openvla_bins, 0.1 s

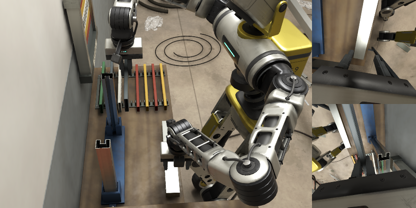R -97 -108 1083, 0 63 78, -100 4 -4, 12. L 69 206 1103, 0 61 79, 100 -2 2, 61. Base. Camera 1790, 0 -70 -72

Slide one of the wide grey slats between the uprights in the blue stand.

120 135 112 128 128 128 0 128 128 128 128 128 128 141 128 128 128
